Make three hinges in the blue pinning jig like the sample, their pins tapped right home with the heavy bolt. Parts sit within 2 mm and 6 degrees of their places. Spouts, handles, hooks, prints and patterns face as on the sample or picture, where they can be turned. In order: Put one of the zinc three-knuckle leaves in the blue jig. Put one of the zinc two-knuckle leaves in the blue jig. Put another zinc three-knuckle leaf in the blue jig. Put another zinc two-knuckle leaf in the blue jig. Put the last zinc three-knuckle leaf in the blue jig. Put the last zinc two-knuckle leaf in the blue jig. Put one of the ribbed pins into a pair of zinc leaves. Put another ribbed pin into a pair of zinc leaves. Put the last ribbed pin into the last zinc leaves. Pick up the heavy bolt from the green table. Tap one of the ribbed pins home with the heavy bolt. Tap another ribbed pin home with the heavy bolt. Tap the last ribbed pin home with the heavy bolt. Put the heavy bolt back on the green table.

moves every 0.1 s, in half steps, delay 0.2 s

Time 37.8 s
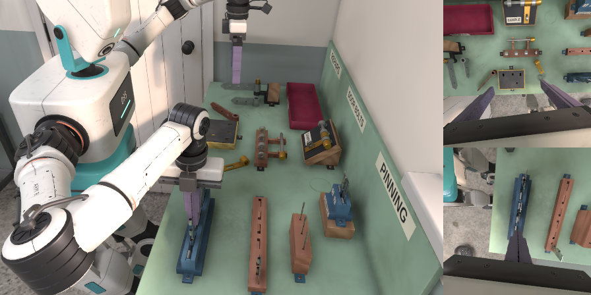C536 R484649382500600500599500487000e445590318 L513607503500600500498500400128e462565553

R498530501
R500518500
hold
hold
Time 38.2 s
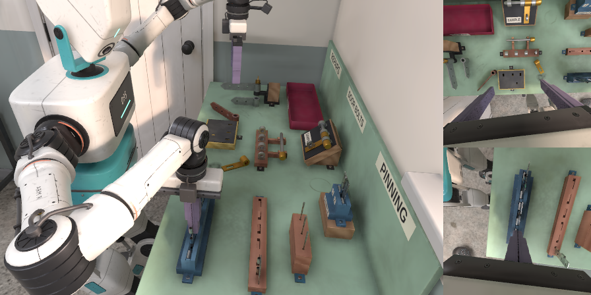C536 R484655382500600500599500487001e445592318 L513607503500600500498500400128e462565553

R500502500500500500522
hold
hold
hold
hold
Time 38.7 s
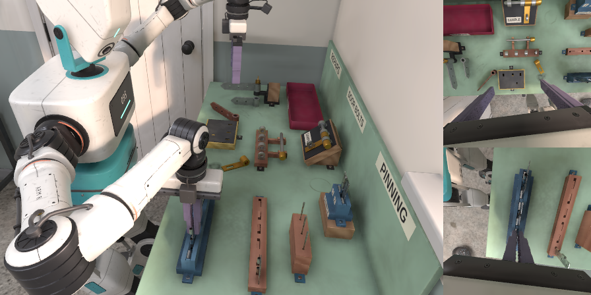C536 R484655382500600500599500487023e445592318 L513608503500600500498500400128e462565553

hold
R500490500
R500474500
R509454495
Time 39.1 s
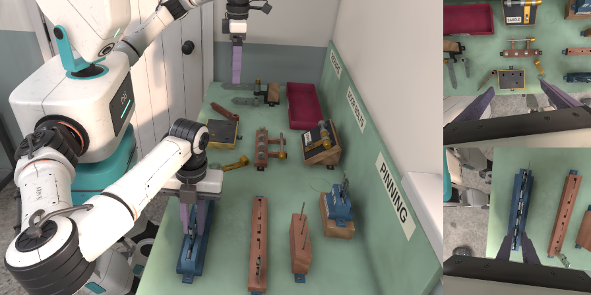C536 R484655382500600500599500487022e445592318 L513607503500600500498500400128e462565553

R522436486
R546446471
R571478455e511492508
R588504444e516498509
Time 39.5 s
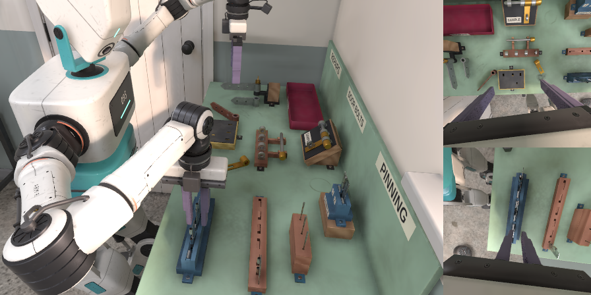C536 R489643379500600500599500487022e446589319 L512607503500600500498500400128e462565553

R593512441e522502511
R593514441e529502516
R593514441
R578528451
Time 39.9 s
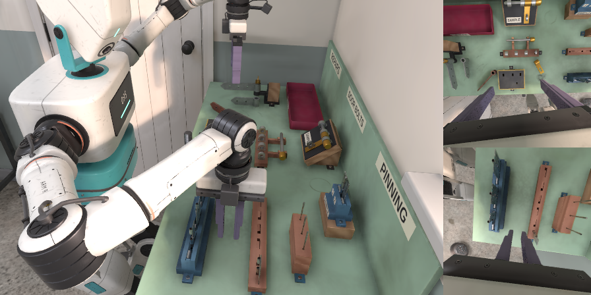C536 R509644366499600501599501487022e450589321 L513607503500600500498500400128e462565553

R551554468
R527564483
R510554493
R504534498
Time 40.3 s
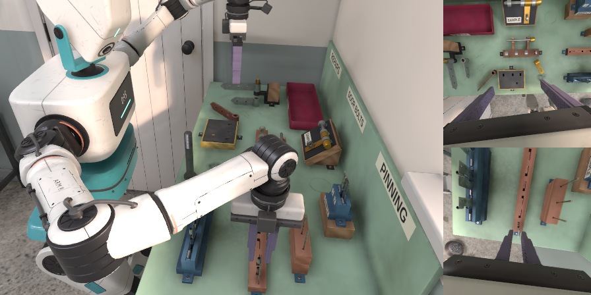C536 R521654359499600500599501487022e455592324 L513607503500600500498500400128e462565553

R500514500
hold
R500500500
hold
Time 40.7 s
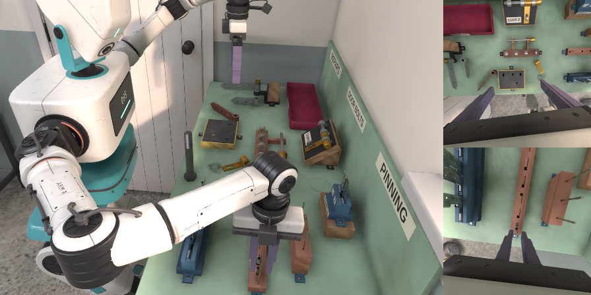C536 R521658358500600500599500487022e455594323 L513607503500600500498500400128e462565553

R500500500500500500478
hold
hold
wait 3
R500492500
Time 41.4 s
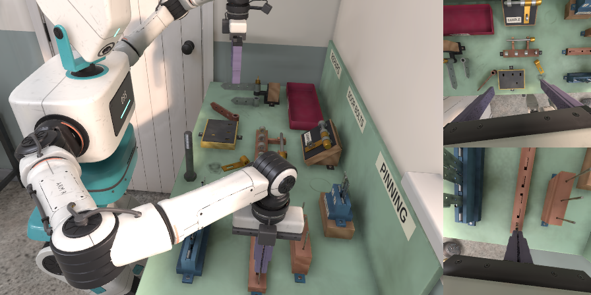C536 R521658358500600500599500487001e455594323 L513607503500600500498500400128e462565553

R500476500
R487458505
R464444513
R439446517
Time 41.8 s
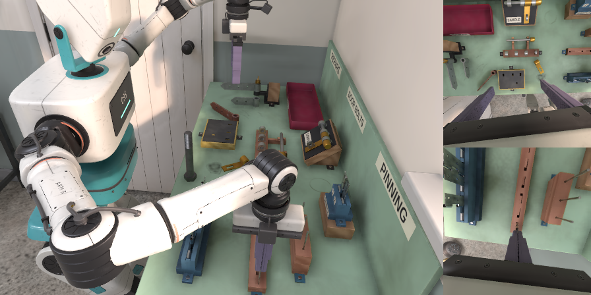C536 R521655358500600500599500487001e454592323 L513608503500600500498500400128e462565553

R417462524e456488476
R404474528
R400478529
R401482528
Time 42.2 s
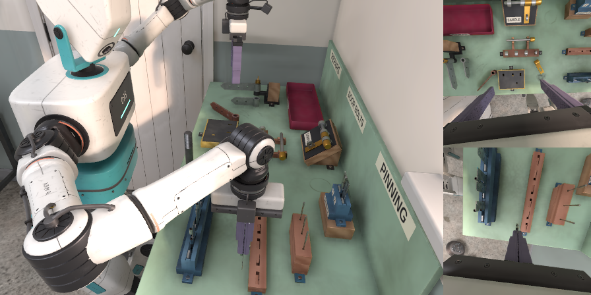C536 R506645363501600500599499487001e445590318 L513608503500600500498500400128e462565553

R406488528
R428502522
R461520512
R486524503
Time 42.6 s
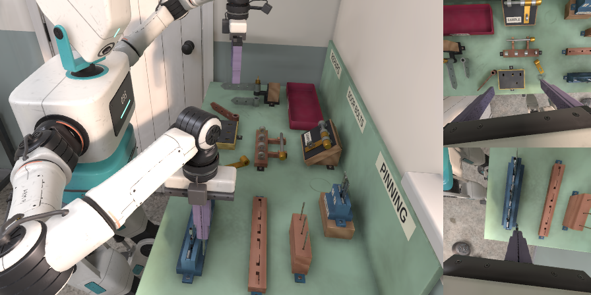C536 R486641369501600500599499487001e436592314 L512607503500600500498500400128e462565553

hold
hold
R501500502
hold
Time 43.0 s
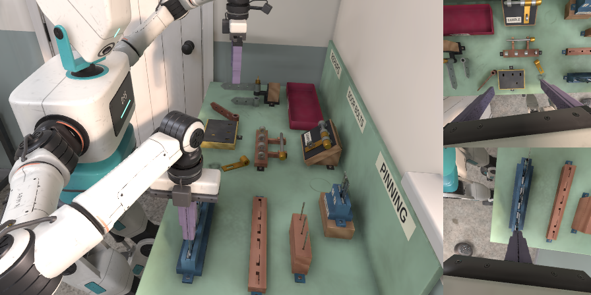C536 R483645370500600500599500487001e435593314 L513607503500600500498500400128e462565553

R500504500
R500512500
R500524500
R498536501
